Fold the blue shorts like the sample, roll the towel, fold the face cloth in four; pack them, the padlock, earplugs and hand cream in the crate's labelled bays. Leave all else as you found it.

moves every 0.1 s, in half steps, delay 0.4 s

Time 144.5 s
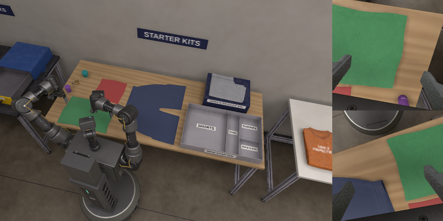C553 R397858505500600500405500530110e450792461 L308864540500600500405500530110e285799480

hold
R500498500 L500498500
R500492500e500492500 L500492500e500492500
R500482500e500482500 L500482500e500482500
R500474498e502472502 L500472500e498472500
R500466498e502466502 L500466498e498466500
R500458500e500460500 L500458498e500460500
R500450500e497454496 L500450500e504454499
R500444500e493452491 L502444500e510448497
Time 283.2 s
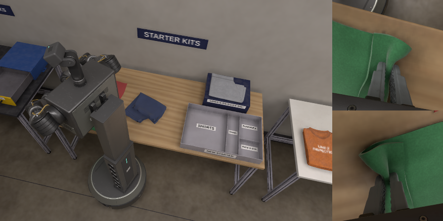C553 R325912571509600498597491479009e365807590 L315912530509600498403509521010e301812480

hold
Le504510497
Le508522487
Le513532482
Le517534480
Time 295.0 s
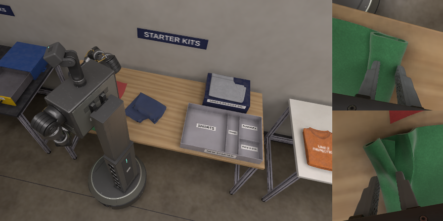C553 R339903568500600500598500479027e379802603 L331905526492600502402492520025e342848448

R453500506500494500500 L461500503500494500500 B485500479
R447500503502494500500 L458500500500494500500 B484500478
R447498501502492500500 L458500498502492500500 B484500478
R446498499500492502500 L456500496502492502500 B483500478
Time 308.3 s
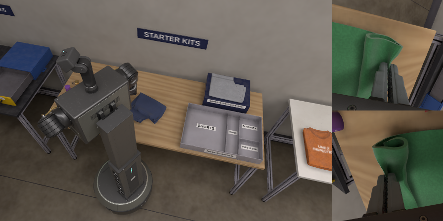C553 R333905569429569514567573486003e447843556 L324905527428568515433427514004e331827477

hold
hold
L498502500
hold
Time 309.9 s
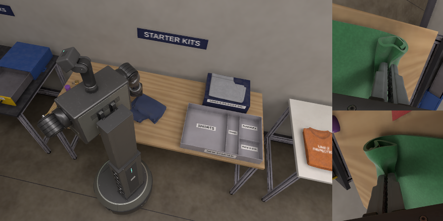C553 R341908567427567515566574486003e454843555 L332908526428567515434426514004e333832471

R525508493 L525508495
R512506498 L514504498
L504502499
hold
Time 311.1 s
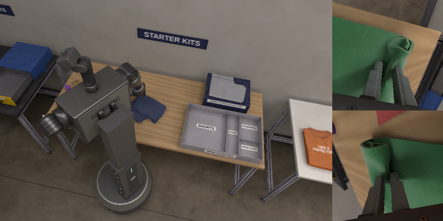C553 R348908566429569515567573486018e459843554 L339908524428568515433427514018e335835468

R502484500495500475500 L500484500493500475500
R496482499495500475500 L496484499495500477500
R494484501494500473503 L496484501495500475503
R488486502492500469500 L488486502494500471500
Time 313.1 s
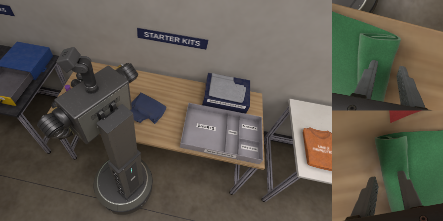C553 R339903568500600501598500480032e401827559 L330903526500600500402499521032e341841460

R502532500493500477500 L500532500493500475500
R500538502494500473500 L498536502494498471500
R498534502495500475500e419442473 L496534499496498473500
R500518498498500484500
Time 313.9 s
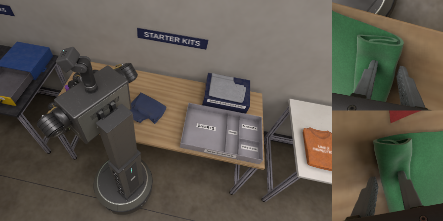C553 R339911568520598495596479479032e383814555 L330911526520598496404521520032e334837465

hold
hold
hold
hold
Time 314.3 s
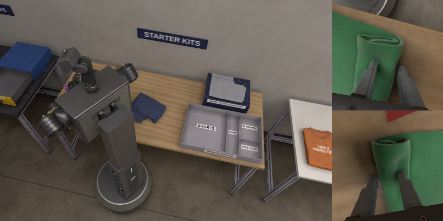C553 R339911568520598495596479479032e383814554 L330911526520598496404521520032e334836465

L500502500
R500504500 L500504500
hold
hold
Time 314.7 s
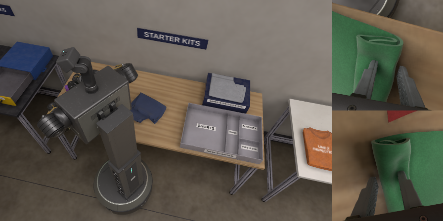C553 R339911568520598496596479479032e383814554 L330911526520598496404521520032e334836465

hold
L500502500
hold
hold
hold
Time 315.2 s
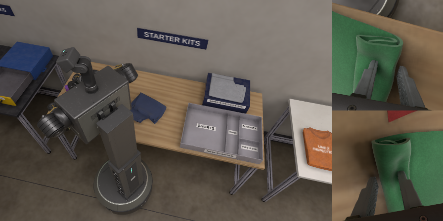C553 R339911568520598496596479479032e383814554 L330911526520598496404521520032e334836465

R504504501500500500494 L504502499500500500494
R506504499500500500488 L506502499500500500488
R508504499 L508502499
R510502499500500500484 L508502499500500500483
R508502499 L506502497
R508506499500500500492 L506504497500500500493
R508506499500500500492 L506504497500500500493
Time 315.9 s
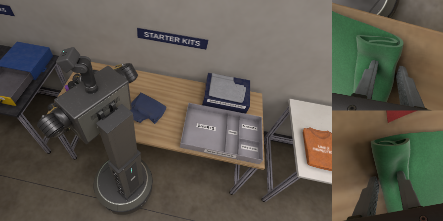C553 R340911568521598496596479479021e384815555 L331911526520598496404521520020e335837465

R510506497500500500494 L508504497498500500495
R510508497498500500494 L506504497498500500495
R508510499498500498495 L502504498498502500495
R506510499498500498495 L500504498500502500495
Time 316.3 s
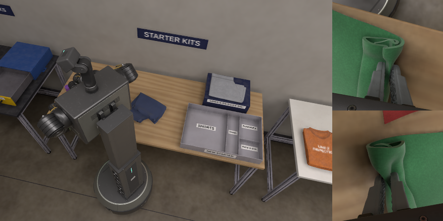C553 R341911568520598496596480479011e386816556 L332911526520598497404521520010e336837464

R504510497500500498495
hold
hold
R506510499
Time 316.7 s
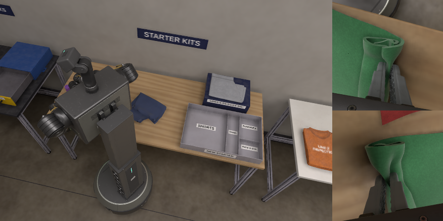C553 R341910568520598496596480479009e386816556 L333911526520598496404521520009e336837465

hold
hold
R488510502502500514500 L482504502502500514500
R469508506504500529500 L463500505504500531500
R457504508505498537500 L453498506505500539500
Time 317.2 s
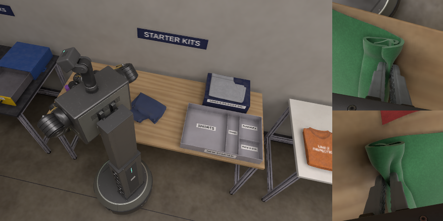C553 R341910568520598496596480479009e386816556 L333911526520598496404520520009e337838464

R450504510507498539500 L453498506507500539500
R452502510507500539500 L457498506509502540500
R458502511509500540500 L463496507509502540500
R462498509509500540500 L467494506507500537500
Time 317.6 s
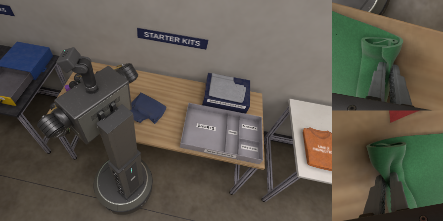C553 R338910568508600498597492479009e391820557 L329910527507600498402508520009e336839462

R467496508509500540500 L469492506507500537500
R481496506507500537500 L483492504507500535500
R498494502507500537500 L498492500508500533500
R508492499507500535500 L508492497508500531500
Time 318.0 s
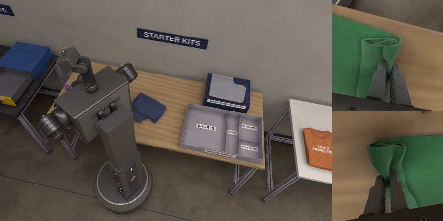C553 R328909570480598504596521480009e406829560 L320909528478597504405478520008e328840455

R512490498507500535500 L511490495508500533500
R517492496507500537500 L517492496507500535500
R521492497509500540500 L517492496507500537500
R523492495509500542500 L519492496507500539500
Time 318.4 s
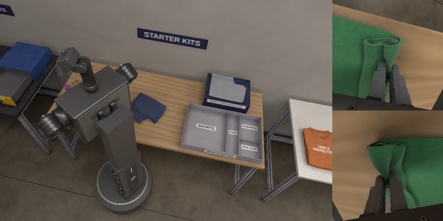C553 R326908571457590508588543482008e421835562 L319907529456590509412455518008e322837455

R527492496509502540500 L523492495507500537500
R539496493506502527500 L533496492505500525500
R552498489 L544500490
R556506487501500504500 L550508487
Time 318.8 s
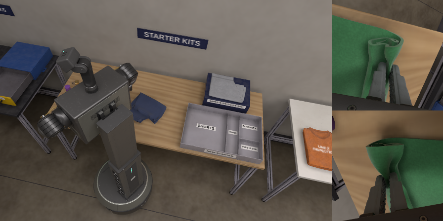C553 R330906570436576512575565485008e438839562 L322906528435575513426434515008e321834461

R554512489 L550512489
R548518490 L544518490
R540518491 L538520491500500502500
R525514495 L523512495
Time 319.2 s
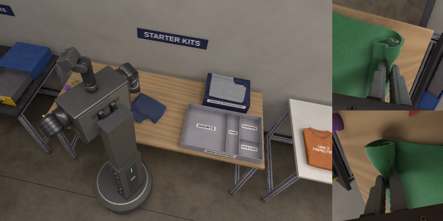C553 R339906568428568514567573486008e451841560 L330906526428568515434426514008e327834465

hold
L500502498
hold
R502504502
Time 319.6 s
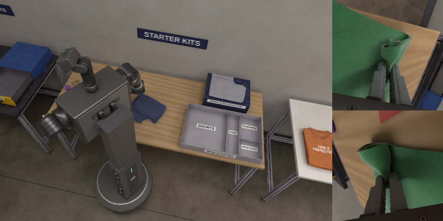C553 R347909566427567514566574486008e458841559 L338909525427567515435426514008e333835466

R504502503500500498512 L502500498500500498512
R504498503501500496500 L504496499499500496500
R504494503501502494500 L504494499
R502492502499502494500 L504492499499500496500
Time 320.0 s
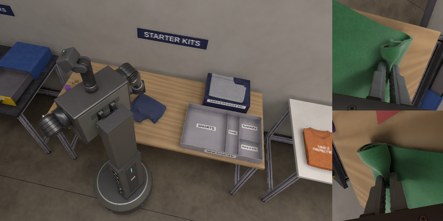C553 R347909566427567514566574486008e458841559 L338909525427567515434426514008e333835466

R504490501497502490510 L508492499497500490510
R508488499496500481500 L512490498496500481500
R508486497495500475500 L510488497495500475500
R502484500494500473500 L504484499496500473500
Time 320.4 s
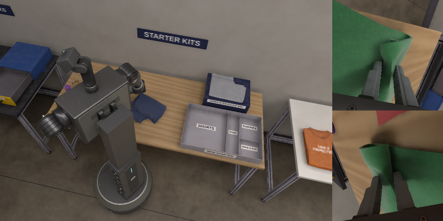C553 R348908566429569515568572486020e459840560 L339908524429569515433427515020e332836465

R498484500493500475500 L498484500493500475500
R496482501495500475500 L496482501495500477500
R492482501494498471503 L492482503494500473503
R481484504492500467500 L483484504494500467500
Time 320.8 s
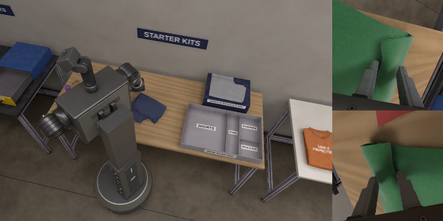C553 R350906566439578513576563484030e457839562 L341906524439578513424438516030e330838461

R479486505494500471500 L479490503494500473500
R486492500496500483500 L486496500498500486500e519506496
Le508496513
hold
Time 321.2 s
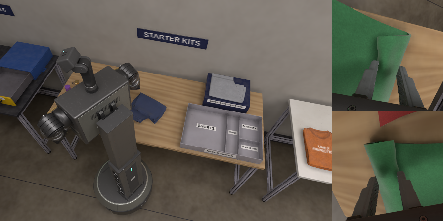C553 R348902567457590509588544481033e443837566 L339902525458590509412457519033e333843450

Le503494521
hold
R496500499500500498500 L496498501e507490525
R490496503498500488500 L490494503496498487500e518496519
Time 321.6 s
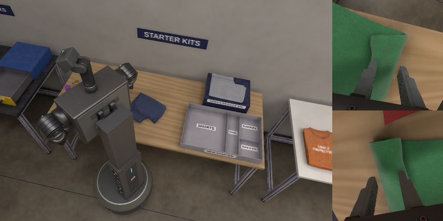C553 R346901567464593508591537481033e437836566 L337901525464593508409463519033e335844450

R481490504494500473500 L481488508494500473500e537502513
R473492506493500465500 L475496503491500464500e536502515
R471504504493500463500 L473506503493500465500
R473510504493500465500 L475512505492500467500
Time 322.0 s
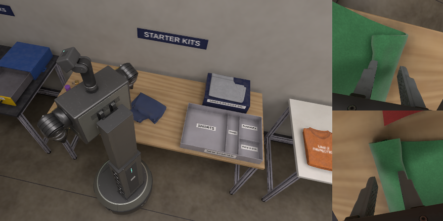C553 R346901567467594507592534481033e434836566 L337900525466594507408465519033e336842455

R475510505492500467500 L475512505492500469500
R486504502495500475500 L485506504495500477500
hold
hold
